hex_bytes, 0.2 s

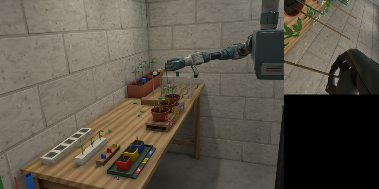R 127 268 1514, -83 21 51, -53 -1 -85, 0, tips 17 37 106, 20 52 108, 7 45 63, -10 43 56, -22 42 51. Base. Camera 549, -2 27 96, 100 6 0

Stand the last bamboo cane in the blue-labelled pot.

8777FE7C8800800800FFF800800800800800800800800800800800800800800800800800800
